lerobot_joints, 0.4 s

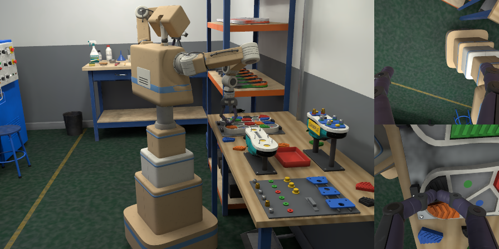R joints 108 39 -125 134 -63 -7 -149, 272 -268 56, 0 0 -100, 85 -52 0, 0, tips 0 -7 142, 0 7 143. L joints -4 146 30 109 -82 58 -138, 286 373 384, 0 0 -100, 0 -100 0, 126, tips 0 75 146, 0 -74 147. Torso joints 488. Base. Camera -857 -1842 649, 46 84 -30, 87 -49 -2
{"right_j1.pos": 108.1, "right_j2.pos": 39.0, "right_j3.pos": -125.4, "right_j4.pos": 134.2, "right_j5.pos": -63.0, "right_j6.pos": -7.0, "right_j7.pos": -149.0, "right_grip.pos": 0, "right_thumb_x.pos": 0.0, "right_thumb_y.pos": -7.2, "right_thumb_z.pos": 142.5, "right_index_x.pos": 0.0, "right_index_y.pos": 6.6, "right_index_z.pos": 143.4, "left_j1.pos": -3.7, "left_j2.pos": 146.2, "left_j3.pos": 30.4, "left_j4.pos": 108.6, "left_j5.pos": -82.2, "left_j6.pos": 58.1, "left_j7.pos": -138.2, "left_grip.pos": 100, "left_thumb_x.pos": 0.0, "left_thumb_y.pos": 74.5, "left_thumb_z.pos": 146.0, "left_index_x.pos": 0.0, "left_index_y.pos": -74.1, "left_index_z.pos": 146.5, "t1.pos": 488.0, "forward.pos": 0.0, "left.pos": 0.0, "turn_left.pos": 0.0}

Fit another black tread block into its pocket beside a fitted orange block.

{"right_j1.pos": 106.4, "right_j2.pos": 39.4, "right_j3.pos": -126.1, "right_j4.pos": 133.3, "right_j5.pos": -62.3, "right_j6.pos": -8.8, "right_j7.pos": -150.3, "right_grip.pos": 18, "right_thumb_x.pos": 0.0, "right_thumb_y.pos": -21.9, "right_thumb_z.pos": 148.6, "right_index_x.pos": 0.0, "right_index_y.pos": 17.7, "right_index_z.pos": 147.5, "left_j1.pos": -3.9, "left_j2.pos": 146.4, "left_j3.pos": 30.4, "left_j4.pos": 108.2, "left_j5.pos": -82.2, "left_j6.pos": 58.2, "left_j7.pos": -138.3, "left_grip.pos": 100, "left_thumb_x.pos": 0.0, "left_thumb_y.pos": 74.5, "left_thumb_z.pos": 146.0, "left_index_x.pos": 0.0, "left_index_y.pos": -74.0, "left_index_z.pos": 146.5, "t1.pos": 487.4, "forward.pos": 0.0, "left.pos": 0.0, "turn_left.pos": 0.0}
